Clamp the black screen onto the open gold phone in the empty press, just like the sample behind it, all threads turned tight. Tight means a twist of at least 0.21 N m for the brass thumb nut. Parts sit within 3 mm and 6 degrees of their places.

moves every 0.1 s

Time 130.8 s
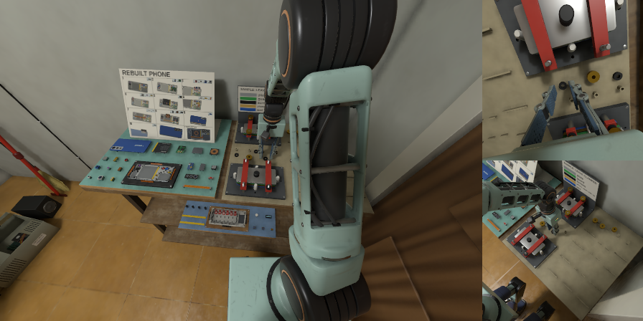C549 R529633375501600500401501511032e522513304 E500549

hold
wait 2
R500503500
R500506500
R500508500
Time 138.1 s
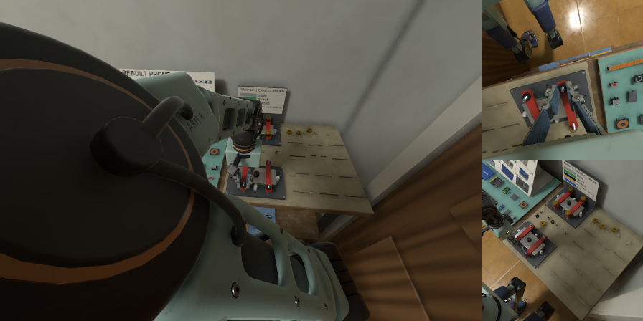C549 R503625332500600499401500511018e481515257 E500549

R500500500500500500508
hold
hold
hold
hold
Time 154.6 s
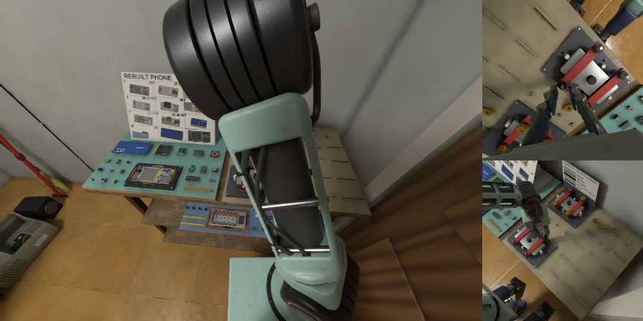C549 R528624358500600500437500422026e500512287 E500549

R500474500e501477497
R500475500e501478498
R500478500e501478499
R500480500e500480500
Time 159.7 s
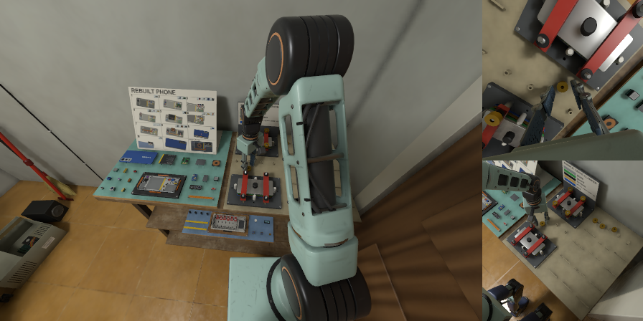C549 R510653375500600500430501429040e521521314 E500549

R500510500
R500506500
hold
hold
R500500500500500500460
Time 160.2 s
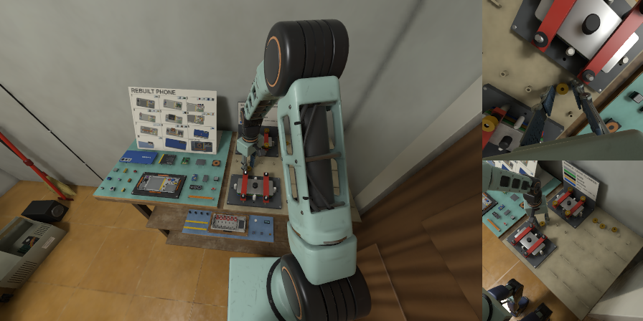C549 R510655375500600500430501429040e521522316 E500549

hold
hold
hold
hold
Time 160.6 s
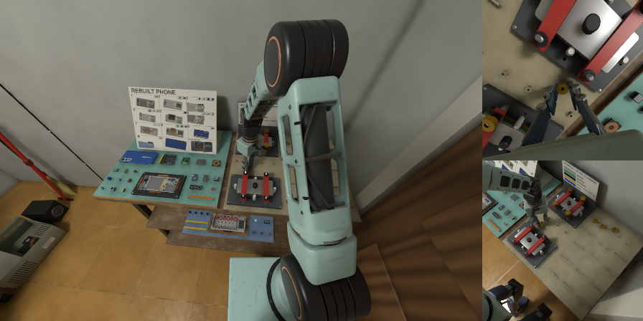C549 R510655376500600500430501429027e521522316 E500549

hold
hold
hold
R500494500500497500500
R500488500500493500500
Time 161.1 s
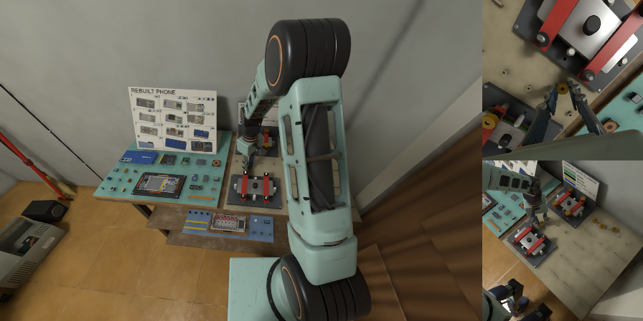C549 R510654375500600500432501427027e521522315 E500549

R500484500500481500500
R500482500500468500500
R500481498500458500500
R500479498500453500500
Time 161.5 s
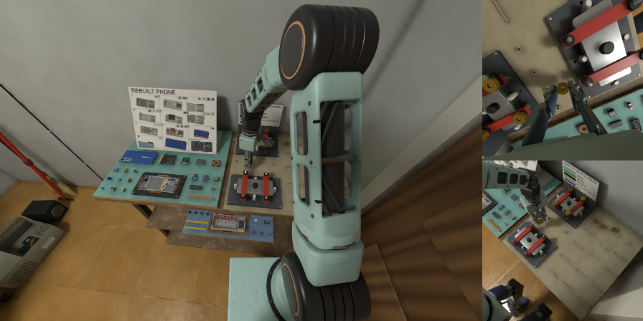C549 R510646375501600501477501403027e526518312 E500549

R499479496500450500500
R498479495499450500500
R498480493499449500500
R498482491500450500500
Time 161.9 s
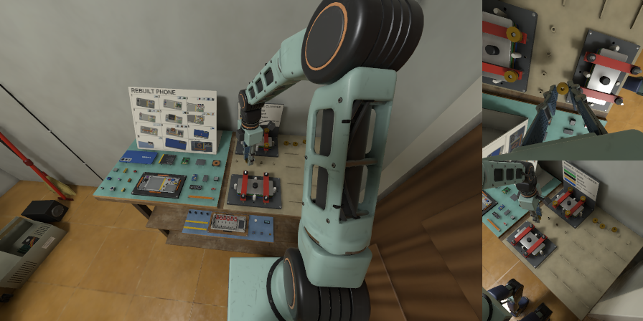C549 R510638373501600500541500409027e533515308 E500549

R497488485500450500500
R495493482500450500500
R494498481500451500500e506494490
R494501482499455500500
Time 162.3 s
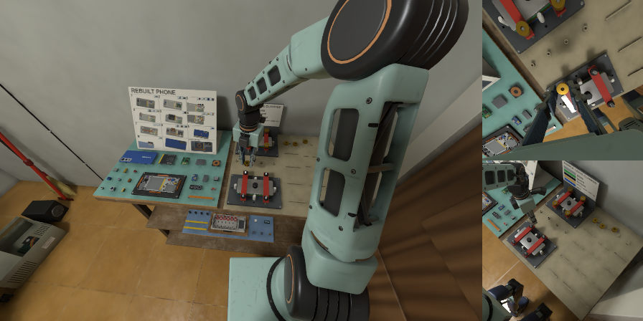C549 R507635365501600501595499468027e537511303 E500549

R496504486499466500500
R498506490499476500500
R499505495500487501500
R499504498
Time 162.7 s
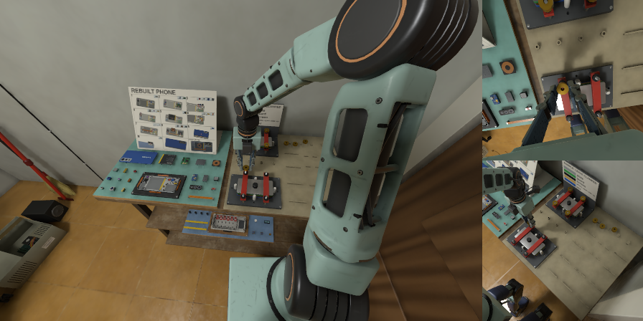C549 R507637362501600500600499498027e539511302 E500549

R500502500500499500500
hold
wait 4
R499501500
R499503500
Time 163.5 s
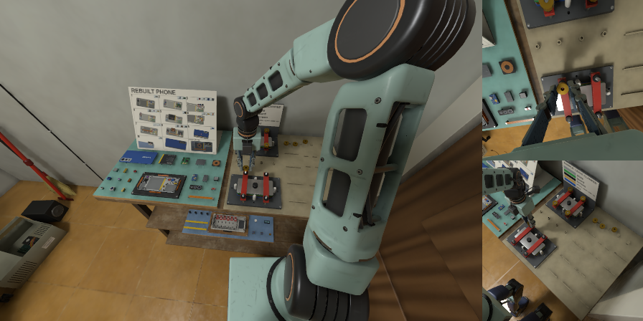C549 R506637362501600500600499499027e539512303 E500549

R500504500
R501504500
R500504500
R500505500
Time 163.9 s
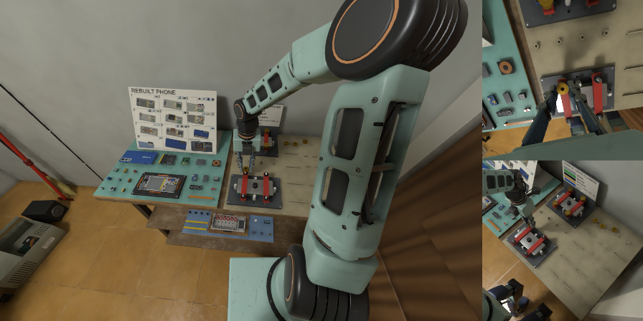C549 R506639362501600500600499499027e538512304 E500549

R500505500
R500503500
hold
hold
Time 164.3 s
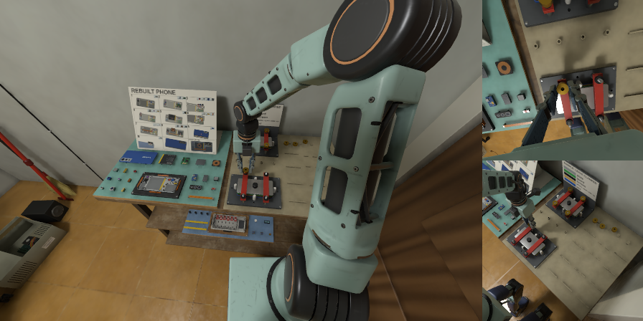C549 R506640362501600500600499499027e538513305 E500549

R500501500500517500504
R500501500500534500500
R500501500500548500500
R500501500500555500500
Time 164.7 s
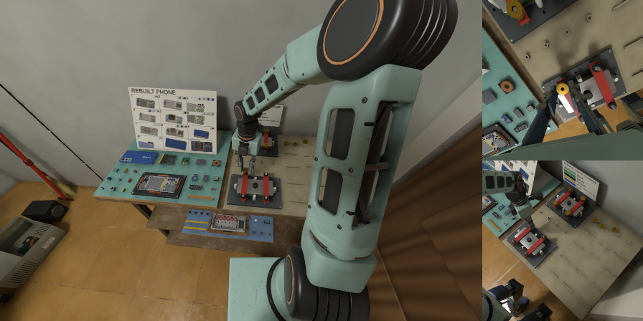C549 R506640362501600500594500466027e535512304 E500549

R500501500500558500500
R500501500500559500500
R500501500500560500500
R500501500500560500500
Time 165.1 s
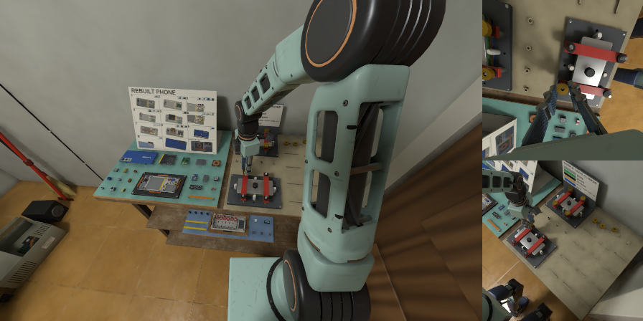C549 R506640362500600500535500406027e529511302 E500549

R500501500500561500500
R500501500500559500500
R500501500500559500500
R500501500500560500500
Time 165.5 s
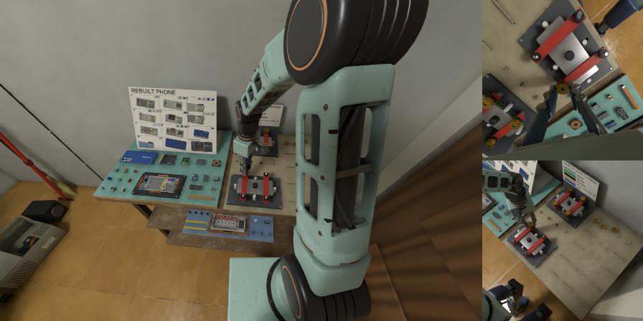C549 R506640362500600501449501414027e524510300 E500549

R500501500500560500500
R500501500500560500500
R500501500499560500500
R500501500499560500500
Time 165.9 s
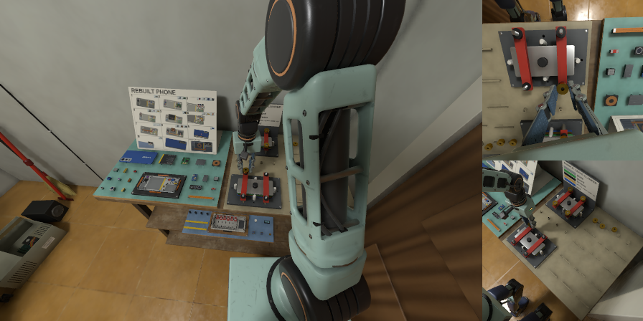C549 R506640361500600501401501486027e518511299 E500549

R500501500500560500500
R500501500500559500500
R500501500500561500500
R500501500500560500500
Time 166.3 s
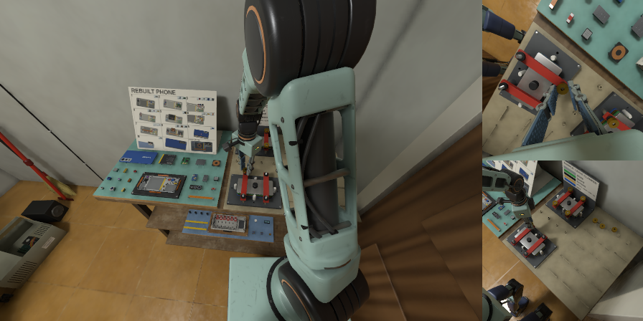C549 R506641361500600500428500569027e512511298 E500549

R500501500500559500500e481503496
R500501500500561500500
R500501500500560499500
R500501500500559499500
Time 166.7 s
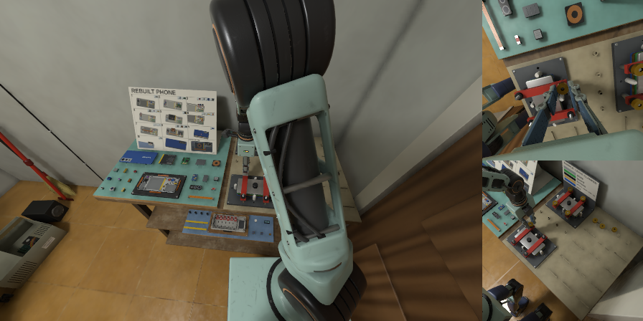C549 R506641361500600500509500600027e505513296 E500549

R500501500500550500500
R500501500500540500500
R500501500500523500500
hold
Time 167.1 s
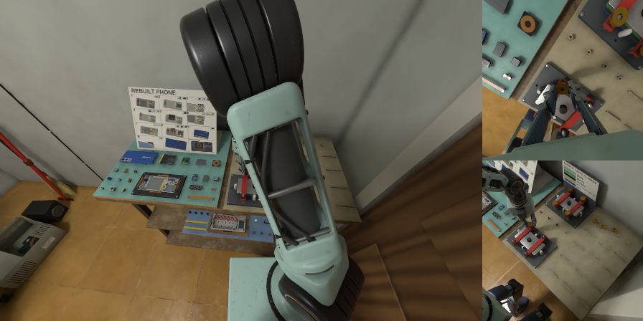C549 R506641361500600500571500570027e500514295 E500549

R500501500500501500500
hold
R500501500500497500510
R500501500500484500508
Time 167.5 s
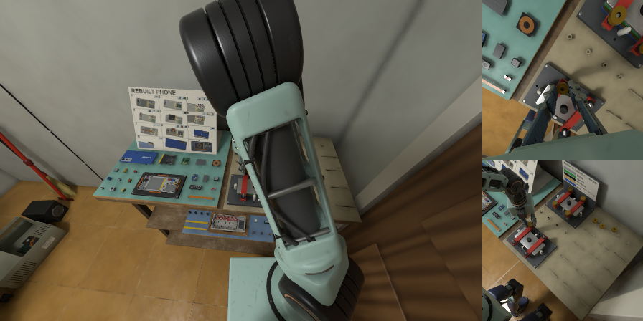C549 R506641361500600500571500571027e500514295 E500549

R500501500500468500500
R500499500500454500500
R500499500500445500500
R500500500500441500500
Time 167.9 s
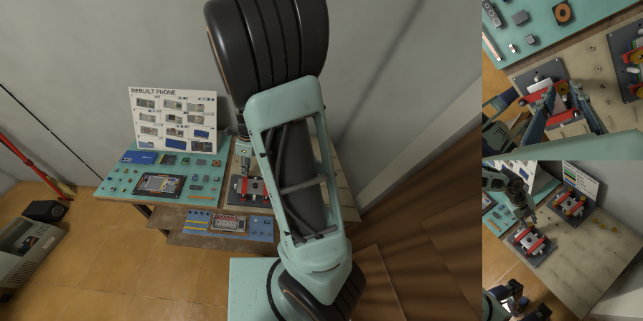C549 R506641361500600500515500599035e505513296 E500549

R500500500500441500500
R500499501500440500500
R500500500500441500500
R500500500500440500500
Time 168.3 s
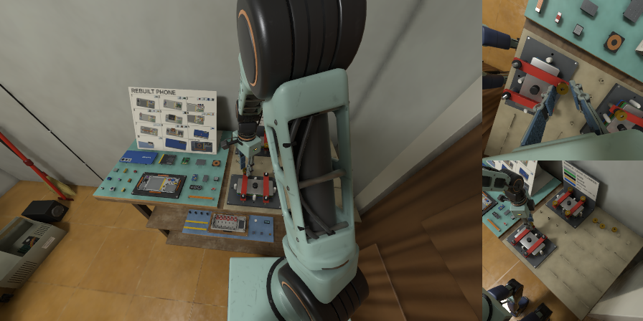C549 R506641361500600500432500574035e512511298 E500549

R500500500500441500500
R500500500500441500500
R500500500500441500500
R500500500500440500500
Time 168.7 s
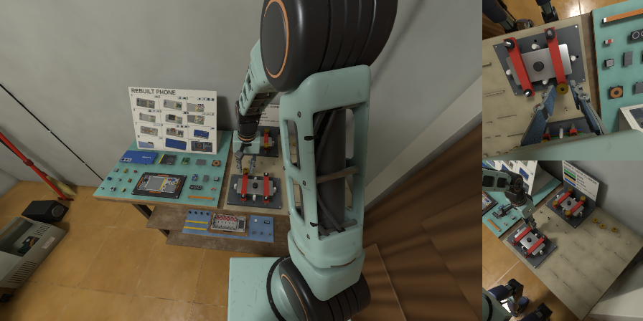C549 R506641361501600501400501494035e518511299 E500549

R501500500500440500500
R500500500500440500500
R500500500500440500500
R500500500500440500500
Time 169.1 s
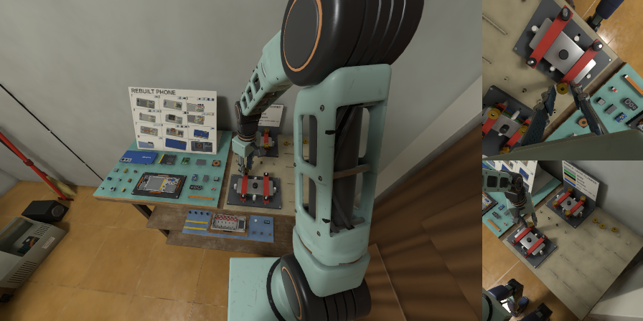C549 R506641362501600501443501418035e524511300 E500549

R500500500500441500500e510501503
R500500500500440500500
R500500500500440500500
R501500500500441500500
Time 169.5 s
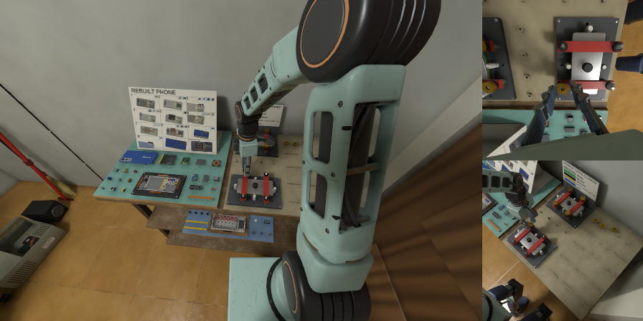C549 R506641362500600501527501404035e529511302 E500549

R500500500500440500500
R500500500500440500500
R500500500500441500500
R500500500500449500500
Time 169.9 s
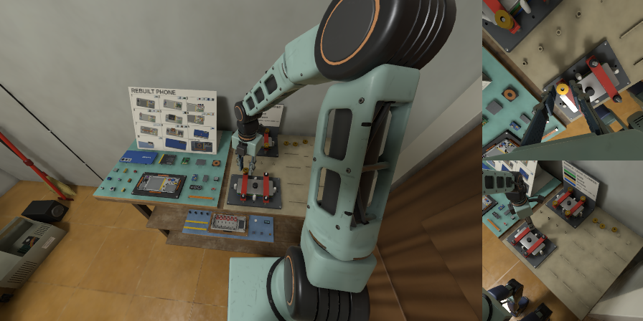C549 R506641362501600500587500451035e536512304 E500549

R500500500500462500486
R500500500500493500500
R500500500500524500500
R500500500500546500500
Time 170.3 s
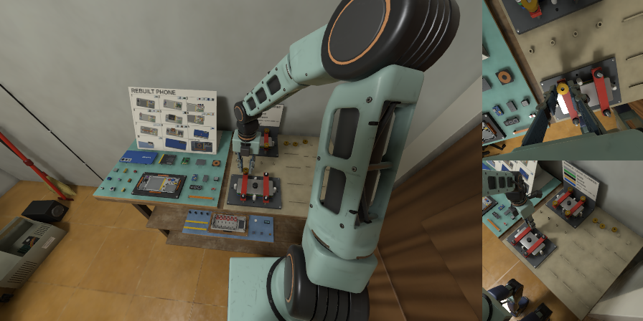C549 R506641362501600500597500475027e537513304 E500549

R500500500500556500500
R500500500500559500493
R500500500500560500504
R500500500500561500500
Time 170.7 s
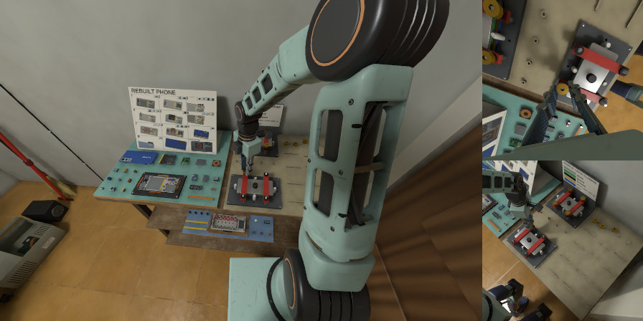C549 R506641362500600500544500410026e531511302 E500549

R500500500500559500500
R500500500500560500500
R500500500500561500500
R500500500500559500500
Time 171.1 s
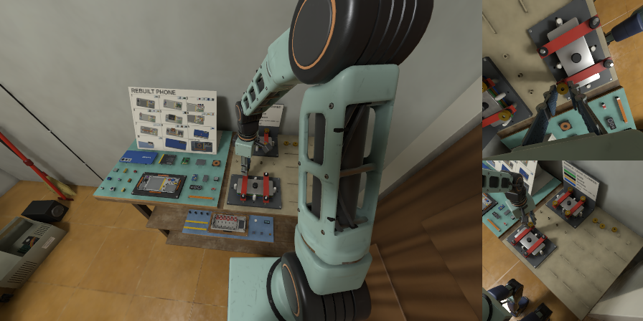C549 R506641361500600501458501409027e525511301 E500549

R500500500499560500500
R500500500499560500500
R500500500500560500500
R500500500500559500500
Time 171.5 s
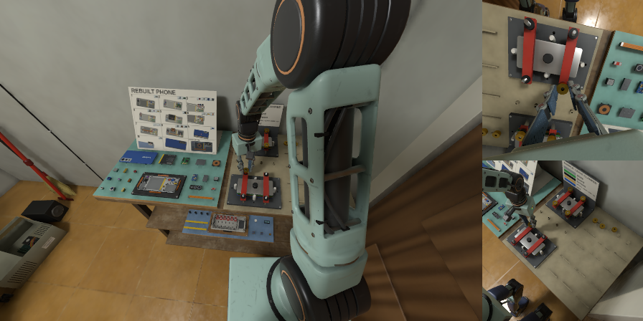C549 R506641361500600500403500476026e520511299 E500549

R500500500500559500500
R500500500500561500500e482502495
R500500500500561500500
R500500500500560500500
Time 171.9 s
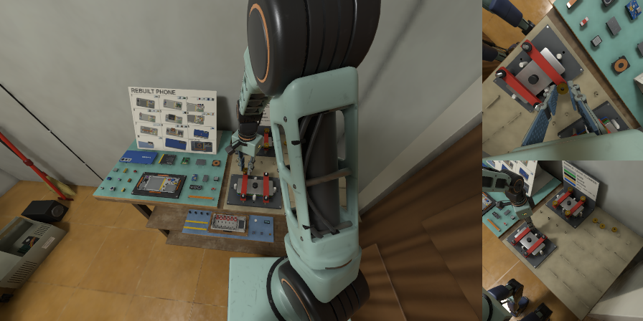C549 R506641361500600500421500561025e513511298 E500549

R500500500500559500504
R500500500500559500500
R500500500499560500500
R500500500499559500500
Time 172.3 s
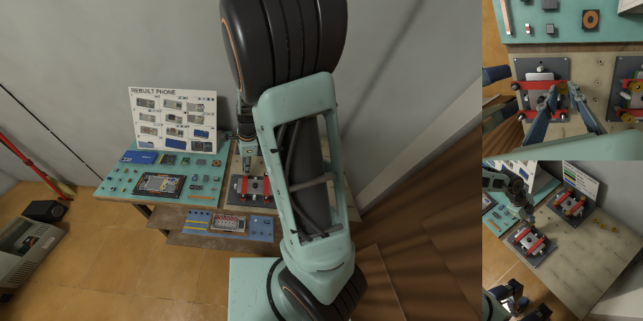C549 R506641361500600500497500600025e507512296 E500549

R500500500500559500500
R500500500500551500500
R500500500500542500500
R500500500500523499500
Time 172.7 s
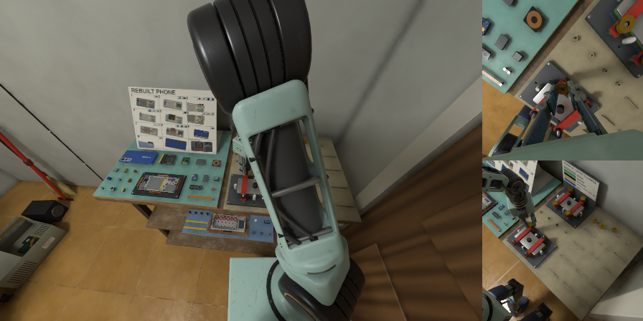C549 R506641361500600500567500574025e501514295 E500549

R500500500500508500500
R500500500500501500500
hold
R500500500500497500510
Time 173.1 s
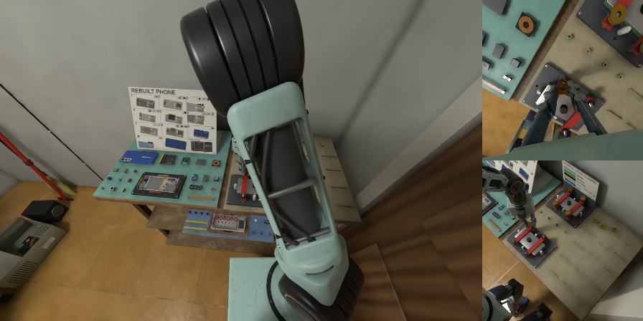C549 R506641361500600500572500569025e500514295 E500549

R500500500500484500500
R500500500500468500500
R500499501500454500500
R500499501500444500500
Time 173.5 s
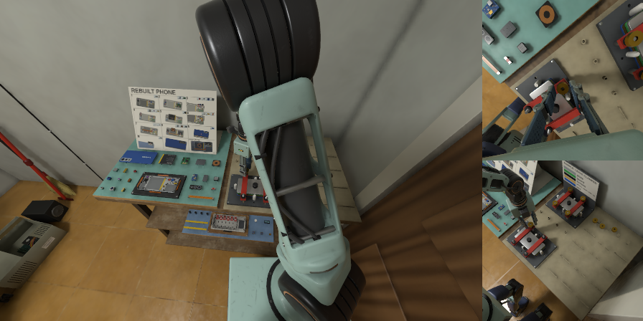C549 R506641361500600500537500593035e504513296 E500549

R500500500500440500500
R500500500500440500500
R500500500500440500500
R500500500500440500500
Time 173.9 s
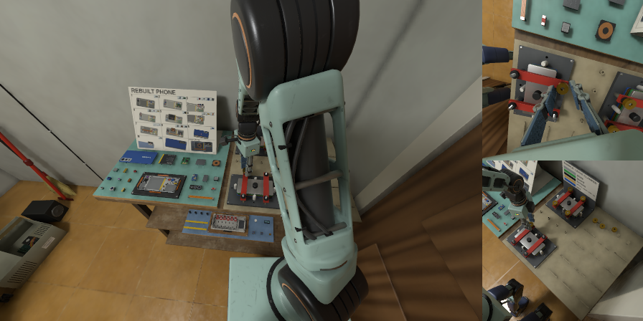C549 R506641361500600500450500587035e511511297 E500549

R500500500500441500500
R500500500500440500500
R500500500500440500500
R500500499500440500500
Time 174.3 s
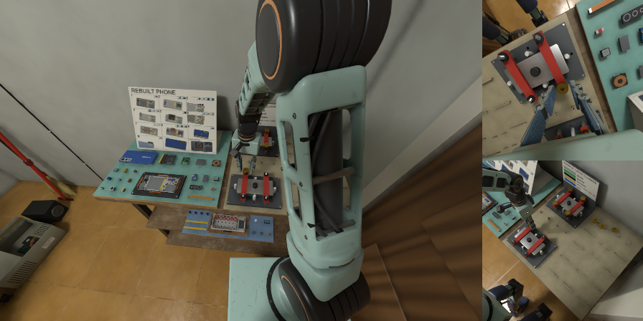C549 R506641362501600501401501516035e517511299 E500549

R500500499500440500500
R500500500500440500500
R501500500500440500500
R500500500500441500500
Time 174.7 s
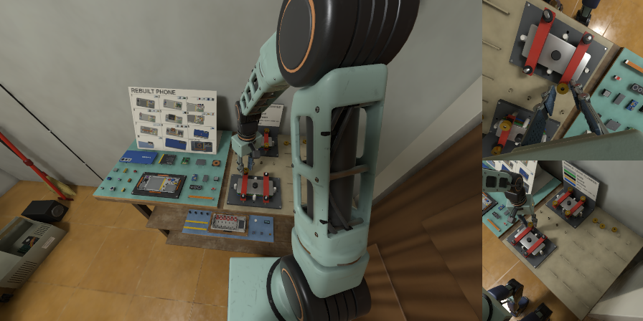C549 R506641361501600501426501433035e523510300 E500549

R500500500499440500500e510501504
R500500500499441500500
R500501500500440500500
R500500500500439500500
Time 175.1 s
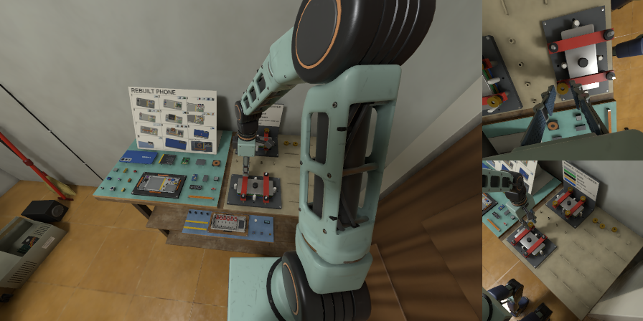C549 R506641361501600500506500400035e528511302 E500549

R500500500500441500500
R500500501500440500500
R500500500500440500500
R500500500500442500500
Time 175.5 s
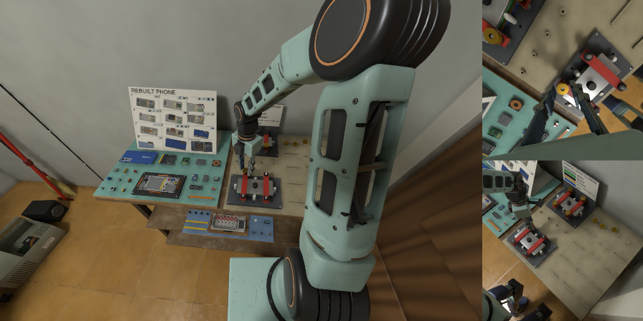C549 R506641362501600500574499433035e534512303 E500549

R500500500500448500500
R500500500500462501486
R500500500500493501500
R500500500500524500500
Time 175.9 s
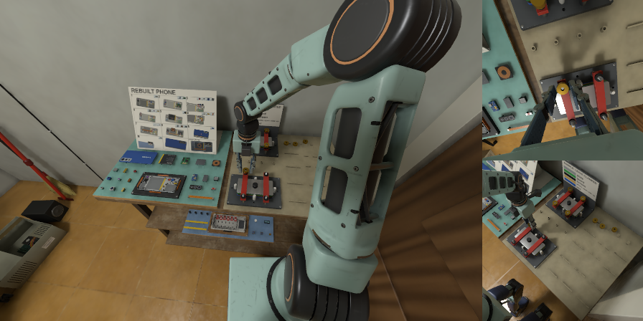C549 R506641362500600500599500488030e538513305 E500549

R500500500500545500500
R500500500500555500500
R500500500500560500500
R500500500500561500494
